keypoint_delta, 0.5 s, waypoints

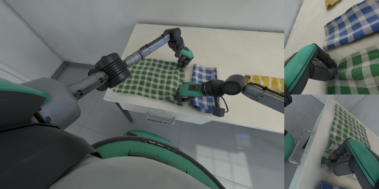R 181 462 202, -1 100 1, -91 -1 42, 0, tips 14 43 122, 21 47 124, 5 46 125, -13 47 122, -28 49 109. L 235 461 439, 2 100 0, -100 2 -1, 0, tips 16 -36 125, 22 -51 126, 4 -49 125, -13 -47 122, -28 -49 109. Base. Head 17 54. Camera 1257, -4 89 46, 100 4 0

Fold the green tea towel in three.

R498490502502499497502500497t505529485i498482491m500492495r500501500l500501500 L500505500499500500499500500t505462481i498520490m501509495r500499500l500499500 B500500500
